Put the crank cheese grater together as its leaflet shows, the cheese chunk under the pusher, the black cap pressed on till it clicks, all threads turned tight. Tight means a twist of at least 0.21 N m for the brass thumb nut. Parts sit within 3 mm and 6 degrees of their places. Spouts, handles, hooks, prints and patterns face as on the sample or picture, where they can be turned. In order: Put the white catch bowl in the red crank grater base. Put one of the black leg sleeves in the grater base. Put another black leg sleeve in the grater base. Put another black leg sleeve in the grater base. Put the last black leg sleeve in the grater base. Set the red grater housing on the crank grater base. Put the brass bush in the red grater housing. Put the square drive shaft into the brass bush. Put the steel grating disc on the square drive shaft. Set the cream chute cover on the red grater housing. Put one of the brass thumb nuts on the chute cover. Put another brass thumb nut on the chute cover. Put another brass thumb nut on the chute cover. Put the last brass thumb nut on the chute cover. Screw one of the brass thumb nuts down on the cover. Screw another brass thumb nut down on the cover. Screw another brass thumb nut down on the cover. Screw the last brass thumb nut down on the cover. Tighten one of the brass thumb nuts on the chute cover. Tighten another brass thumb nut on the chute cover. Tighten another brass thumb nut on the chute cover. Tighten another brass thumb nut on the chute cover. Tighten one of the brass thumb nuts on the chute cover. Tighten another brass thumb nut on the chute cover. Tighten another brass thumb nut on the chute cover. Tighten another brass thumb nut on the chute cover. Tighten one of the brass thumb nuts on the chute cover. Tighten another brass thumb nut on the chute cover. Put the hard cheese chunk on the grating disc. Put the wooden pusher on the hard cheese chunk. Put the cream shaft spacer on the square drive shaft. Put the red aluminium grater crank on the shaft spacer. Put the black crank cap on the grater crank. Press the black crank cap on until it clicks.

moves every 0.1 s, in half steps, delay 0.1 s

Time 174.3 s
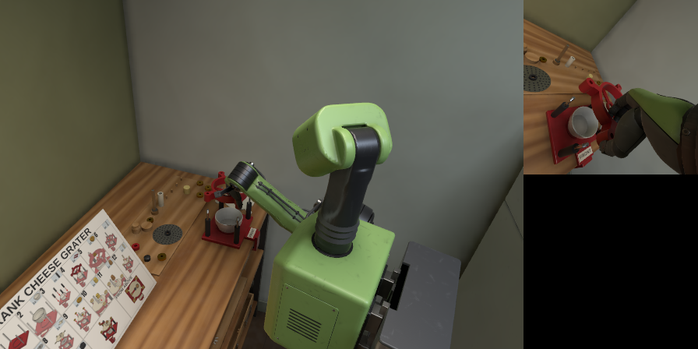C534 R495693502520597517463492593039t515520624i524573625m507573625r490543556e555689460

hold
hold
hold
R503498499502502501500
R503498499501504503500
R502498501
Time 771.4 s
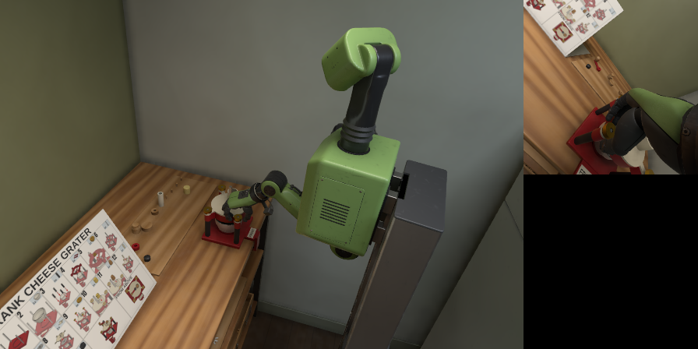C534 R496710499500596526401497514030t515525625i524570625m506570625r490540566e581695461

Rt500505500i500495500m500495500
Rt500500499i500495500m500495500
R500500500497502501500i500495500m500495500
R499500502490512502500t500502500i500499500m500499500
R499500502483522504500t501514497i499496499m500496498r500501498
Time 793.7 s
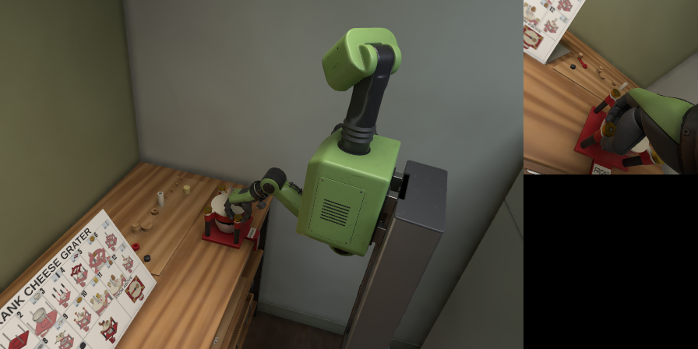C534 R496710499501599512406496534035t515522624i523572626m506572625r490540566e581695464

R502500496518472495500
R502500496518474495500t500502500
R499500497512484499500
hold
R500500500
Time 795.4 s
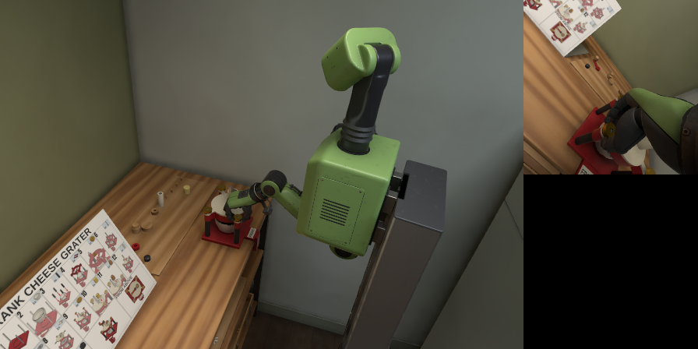C534 R496710499502598522402497520023t514526624i524565625m506565626r490540566e580695463

R498498504482528505500t503524493i499491497m500488495
R501498503482528507500t505526491i499490497m499487495r500500497
R501498503483528508500t507529489i498489496m499486494r500500497
R500498504483528508500t509532488i498488496m499484494
R502498505483528508500i498489496r500500497
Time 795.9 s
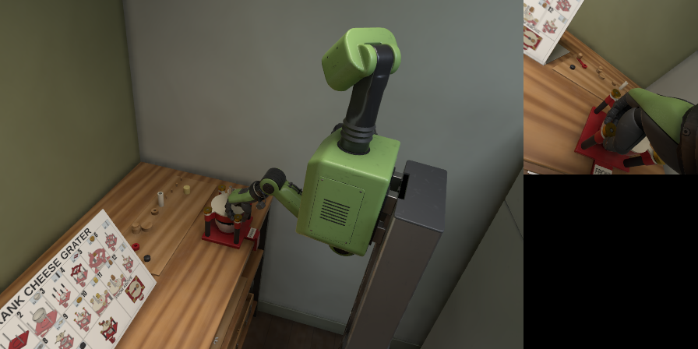C534 R496710499499600507409497542021t511527624i524562625m506564625r490540561e581695465

R502498505483528510500t510532487m499484493
R502500505483528510500t506531488m498483493r500501497
R504502506484528512500
R504502506484528512500
R504502506483528514500r500501499
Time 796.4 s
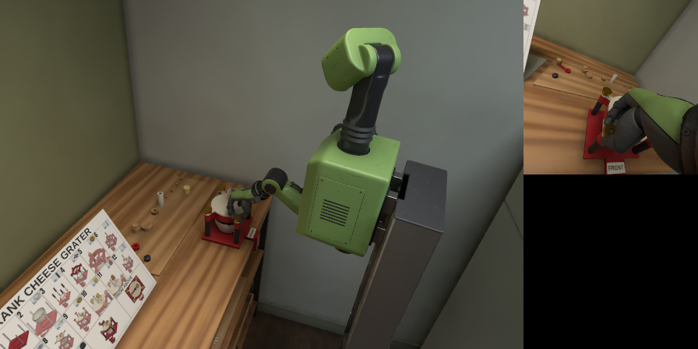C534 R496710499489599493423497564019t514529624i524561624m506565625r490541557e584694468

R506504507485526515500
R506504507490516509500
Rt510531487i498493497m500483493r500501499
hold
hold
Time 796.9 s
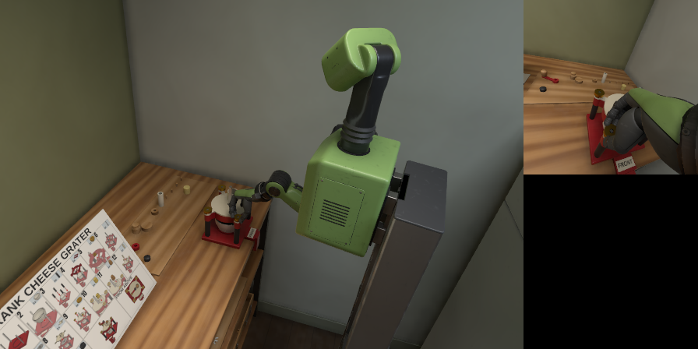C534 R496709499478597486435496576019t512529624i524560624m506566625r490543556e588693468

R503504503498502499500t508524492i499494498m499487495
Rt502508498i499498499m499495498
Rt500499500i500501500m499500500
Rt500498500i500502500m500502500
Rt500497500i500503500m500503500
Rt500497500i500504500m500505501
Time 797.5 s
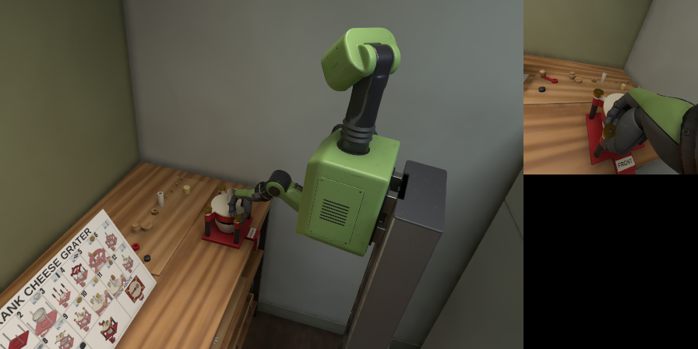C534 R496709499478596485436497577024t512526624i524563624m507567625r490543556e588693468

Rt502491500i500511501m499511501r500498505
Rt502493500i500513501m499512501r500497506
Rt502496500i500508500m499511500r500498508
Rt502500500i500502500m500508500
Rm500506501r500500504
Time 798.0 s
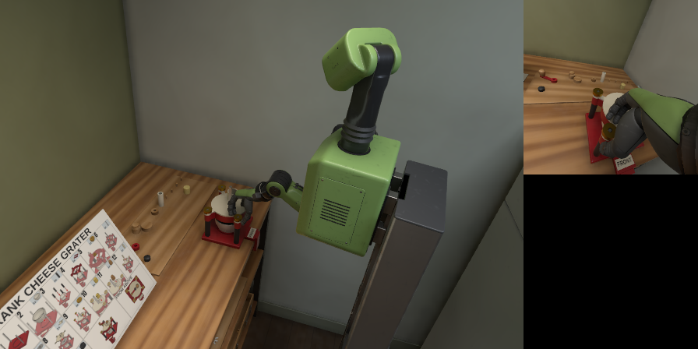C534 R496709499478596485436497577044t514518624i524576625m506578624r490540564e588693469

hold
hold
R495488496m500502501
R492472494501498498500m500501501
R482464496503492497500m500496500
R473466497508484492500m500495500
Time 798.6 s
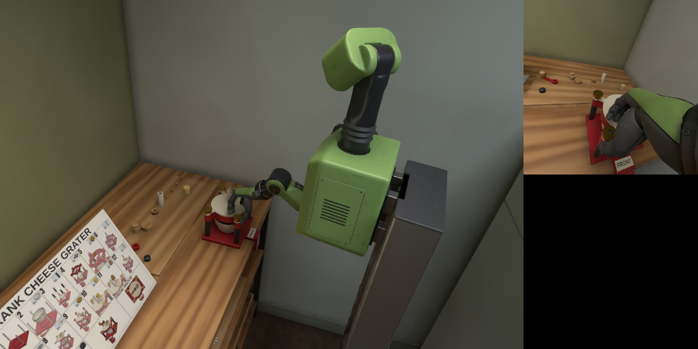C534 R495706499479597485435497576044t515519624i524575625m506580626r490540566e583694469

R469474502511478490500m500495500
R466482507516474489500
R467486510516472489500
R467486510516472489500
R468488508516472489500
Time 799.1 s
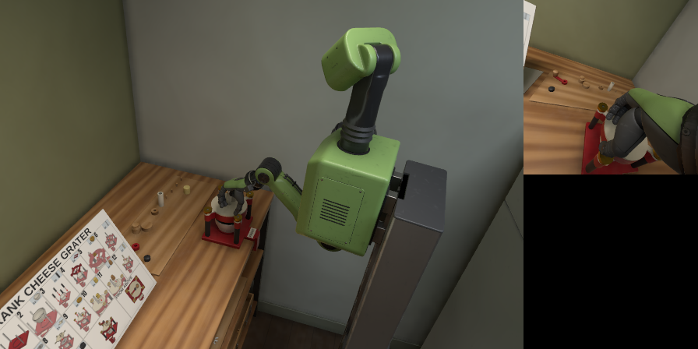C534 R487700501490599494420496560041t515519624i524575625m506575626r490540566e567695471

R468490508516472489500
R466494507517472492500
R466498507517472492500
R468502508517472492500
R468504508518472495500
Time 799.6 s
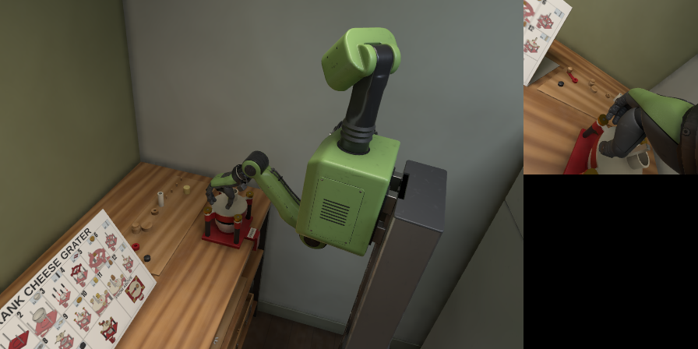C534 R479698504499600508407496536041t515519624i524575625m506575626r490540566e556694471

R466506507518472495500
R466508507518474495500
R471510507515476496500
R476512505512480497500
R487522501507488499500
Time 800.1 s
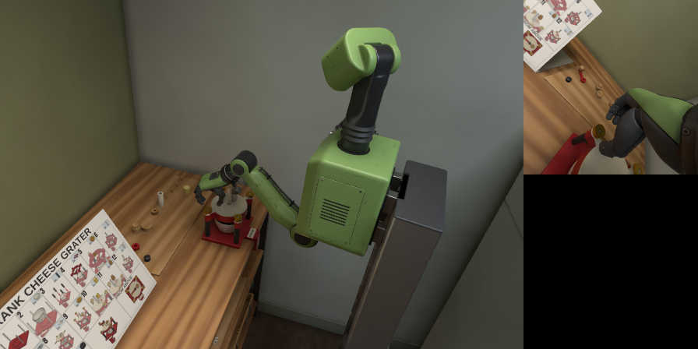C534 R471700506500597522401497514041t515519624i524575625m506575626r490540566e551694471

R496528500
R500520500
hold
hold
hold
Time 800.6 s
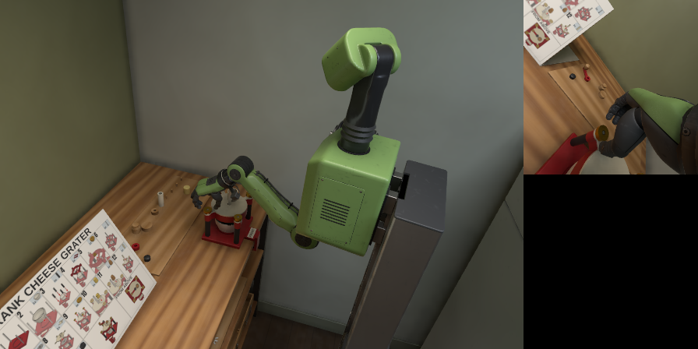C534 R469705506500597526400497509041t515519624i524575625m506575626r490540566e551694470

hold
R501512498t500502500i500499500m500498500
R501524498502500501500t501509499i499496500m500495499r500500499
R500526500t500503500i500498500m500498500r500500501
R500520500t500510498i499495499m500495498r500500498
R500512500500500500500t499497500i500501500m500502500r500500501
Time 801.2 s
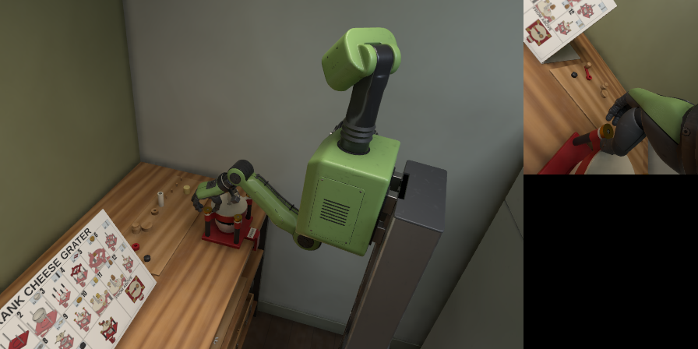C534 R469709506499597526400497509033t516524624i524572625m506571625r490540566e554694468

Ri500501500
Rt500494501
hold
Rt500503500i500497500m500496500
Rt500505500i500496500
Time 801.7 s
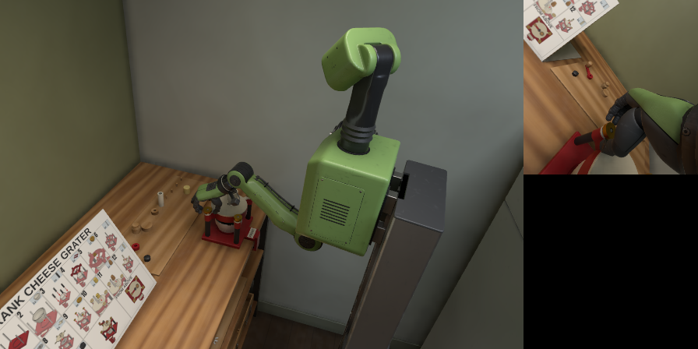C534 R469710506499597526400497509036t515521624i523572625m506572625r490540566e554694468

R498498499i500496500m500496500
Rt500504500i500496500m500496500
Rt500503500i500496500m500496500
Rt500499500i500496500m500496500
Rt500498500i500496500m500496500
